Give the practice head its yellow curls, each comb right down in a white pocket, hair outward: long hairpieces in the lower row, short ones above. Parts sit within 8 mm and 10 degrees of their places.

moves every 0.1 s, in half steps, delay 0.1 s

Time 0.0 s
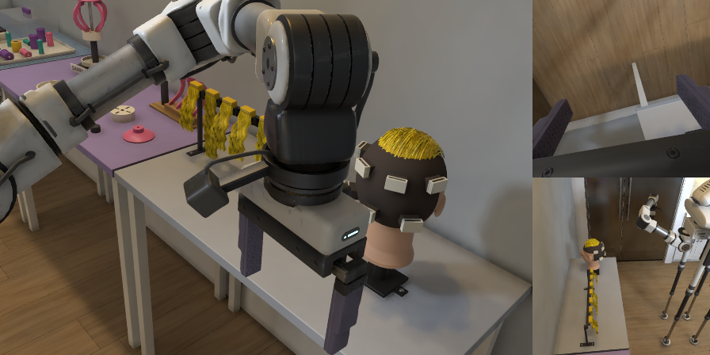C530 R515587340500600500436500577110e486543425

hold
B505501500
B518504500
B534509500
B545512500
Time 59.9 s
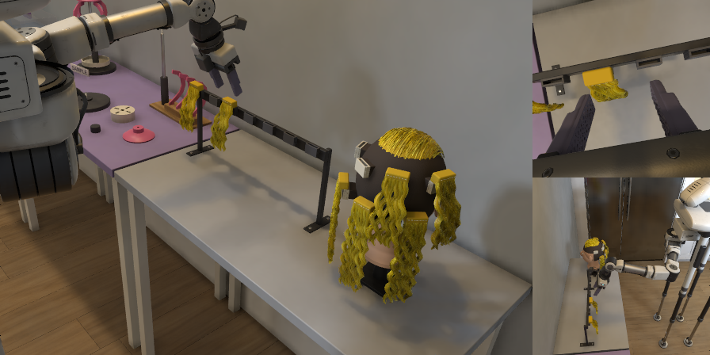C530 R485617557530591529570500428059e399578482

R493512519501502502500
hold
hold
hold
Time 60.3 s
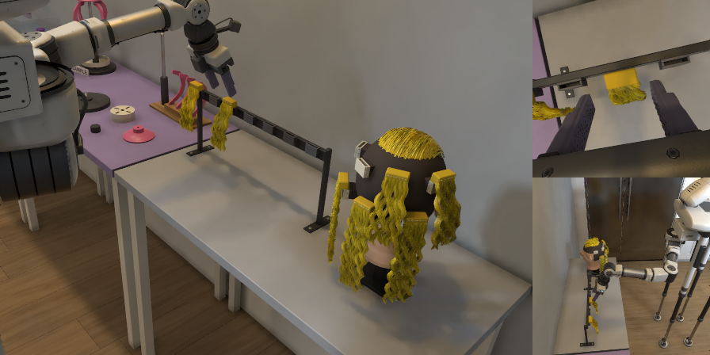C530 R482619563530591529569500427059e401579483

R505510504
R510522508
R516538511
R517546513
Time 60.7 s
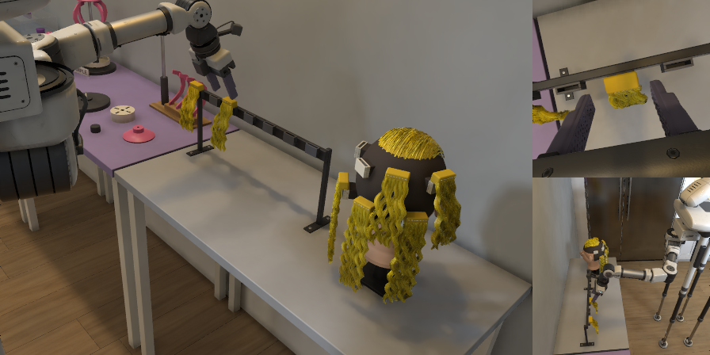C530 R484622564530591529569500427059e402580483

R515542514
R511530510
R506516506
hold
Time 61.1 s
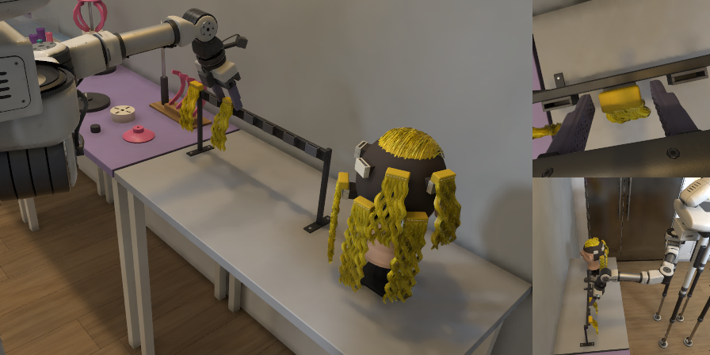C530 R486630566530591529569500427059e405584485

hold
R500500500502500499460
R500500500502500499460
R499500498500500500460
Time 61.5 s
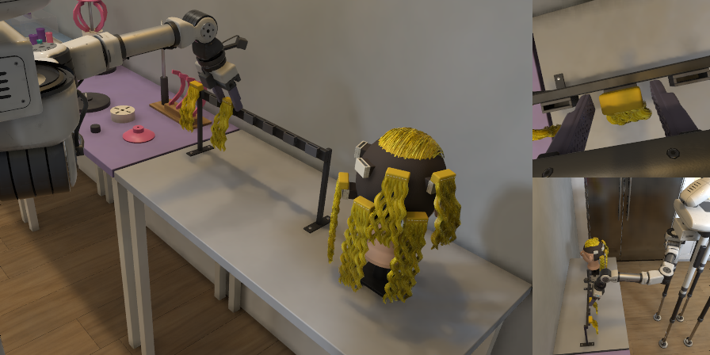C530 R487630566531591530569501427059e405584485

R500500500498500501460
R500500500500500500460
R500500500500500500490
R500500500500500500490
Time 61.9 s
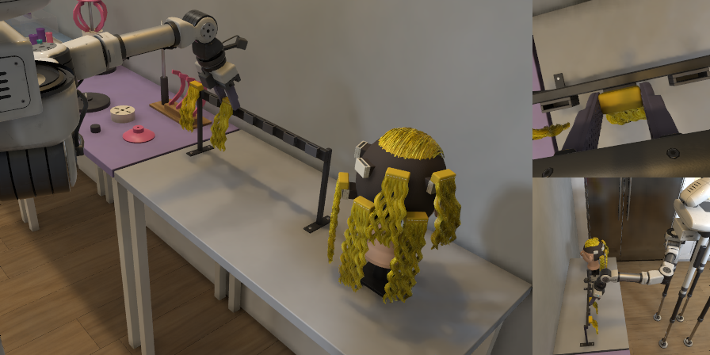C530 R486630566530591529569501427039e405584485

R500500500500500500490
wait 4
R500486500
R500470500
R502460496
